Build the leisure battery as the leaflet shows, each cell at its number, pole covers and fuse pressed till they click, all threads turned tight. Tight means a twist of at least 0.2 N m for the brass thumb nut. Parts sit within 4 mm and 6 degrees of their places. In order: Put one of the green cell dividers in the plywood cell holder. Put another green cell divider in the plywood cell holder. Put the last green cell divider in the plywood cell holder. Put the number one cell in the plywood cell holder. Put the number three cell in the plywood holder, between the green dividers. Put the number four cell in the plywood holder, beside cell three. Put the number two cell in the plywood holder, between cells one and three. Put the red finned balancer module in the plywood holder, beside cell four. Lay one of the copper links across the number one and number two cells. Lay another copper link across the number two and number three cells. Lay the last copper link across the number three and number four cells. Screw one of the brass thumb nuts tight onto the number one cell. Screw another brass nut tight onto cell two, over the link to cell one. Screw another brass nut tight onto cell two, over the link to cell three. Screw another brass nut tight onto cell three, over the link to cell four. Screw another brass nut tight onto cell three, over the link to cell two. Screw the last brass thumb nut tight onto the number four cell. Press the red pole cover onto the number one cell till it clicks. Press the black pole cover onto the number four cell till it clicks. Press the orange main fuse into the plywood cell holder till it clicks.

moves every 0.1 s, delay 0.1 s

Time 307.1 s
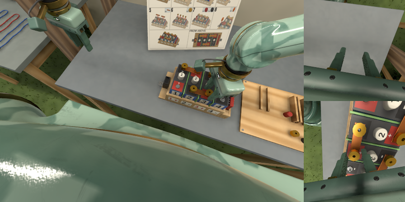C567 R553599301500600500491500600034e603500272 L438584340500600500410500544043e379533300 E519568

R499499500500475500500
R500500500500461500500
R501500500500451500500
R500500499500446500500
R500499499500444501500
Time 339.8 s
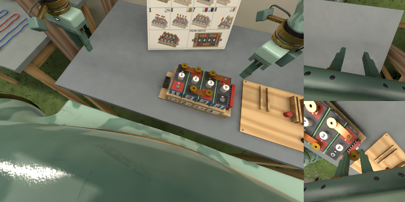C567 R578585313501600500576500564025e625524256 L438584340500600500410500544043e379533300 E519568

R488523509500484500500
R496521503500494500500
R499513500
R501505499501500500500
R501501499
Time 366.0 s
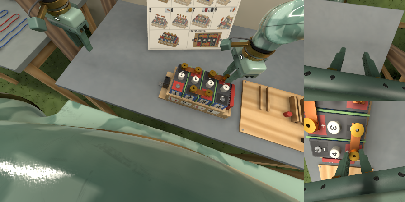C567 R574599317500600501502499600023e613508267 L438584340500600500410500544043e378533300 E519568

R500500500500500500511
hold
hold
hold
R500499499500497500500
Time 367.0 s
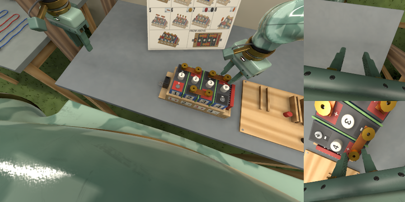C567 R574599317499600500452499588034e615511267 L438584340500600500410500544043e378533300 E519568

R500500500501443500500
R500499500501444500500
R500499499500443500500
R500499500500443500500
R500500500500443500500
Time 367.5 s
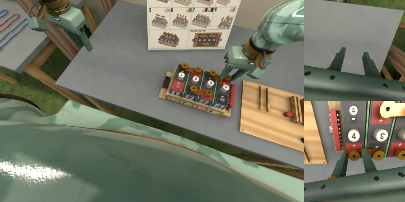C567 R574599317499600500400499502034e618520265 L438584340500600500410500544043e379533300 E519568

R500500499501443500500
R500500499501443500500
R500500499501444500500
R500500500501444499500
R500500500501444499500e501508499
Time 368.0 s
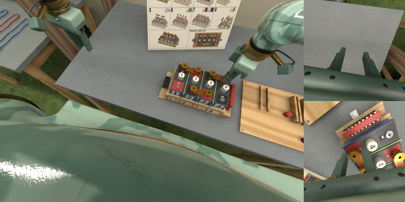C567 R574599317499600501449500414034e621527263 L438584340500600500410500544043e378533300 E519568

R500499500500443500500
R500499500500444500500
R500500500501444500500
R500500499501443499500
R500500499501443499500
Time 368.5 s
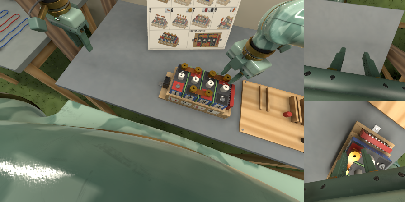C567 R574599317499600501549501413034e621533263 L438584340500600500410500544043e379533300 E519568

R499499500500444500500
R500499500500445500500
R500500499500455500500
R500500499501468500466
R500499500501483500500
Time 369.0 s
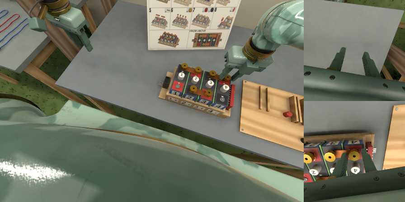C567 R574599317499600500599501488033e621539262 L438584340500600500410500544043e379533300 E519568

hold
R500500500500499500500
R500500500500502500500
R500500500500516500500
R500500500500532500500
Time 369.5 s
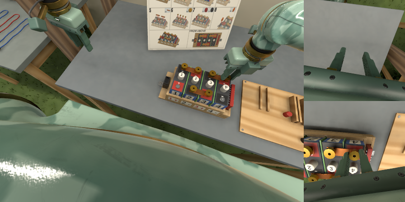C567 R574599317499600501600501494023e622540262 L438584340500600500410500544043e379533300 E519568

R500500500500544500500
R500500500499551500500
R500500500499554500500
R500500500500554500500
R500500500500554500500e499486502
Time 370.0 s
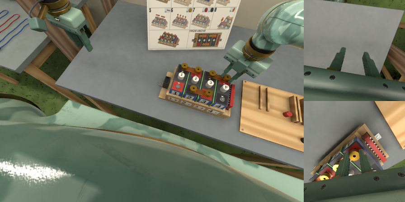C567 R574599317500600501560501420023e621536263 L438584340500600500410500544043e379533301 E519568

R500500500499554501500
R500500500499554501500
R500500500500554500500
R500500500500555500500
R500500500499555500500
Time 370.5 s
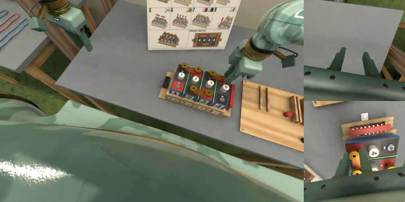C567 R574599317499600501464501407023e621529263 L438584340500600500410500544043e379533300 E519568

R499500500499554500500
R499500500499554500500
R499500500500554501500
R500500500500555501500
R500501500500556501500e495486503
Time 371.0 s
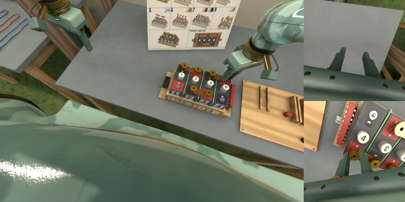C567 R574599317500600501402500479023e619523264 L438584340500600500410500544043e379533300 E519568

R500501500499557500500
R500500499499556500500
R499500499500554500500
R499500499500544500500
R500499500500532501500
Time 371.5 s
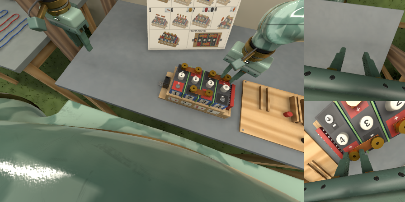C567 R574599317500600501429499570025e617515266 L438584340500600500410500544043e378533300 E519568

R500499500500518500500
R500499500500507500500
hold
hold
R500499500500500500510
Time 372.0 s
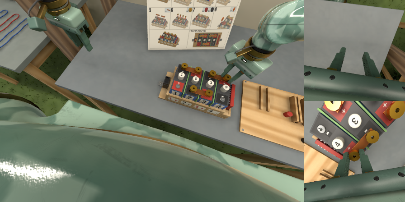C567 R574599317499600500446499584025e616513266 L438584340500600500410500544043e378533300 E519568

R500499500500500500509
hold
hold
R500497499
R500493499
R501484499500499500500
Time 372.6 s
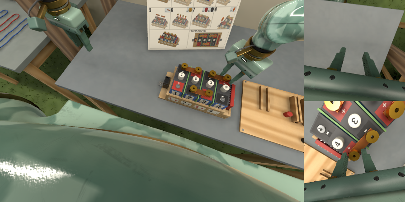C567 R574599317499600500446499584034e616513266 L438584340500600500410500544043e378533300 E519568

R503474498500497500500
R513472494500488500500
R528478488500475500500
R540488483500464500500
R548497480500457500500
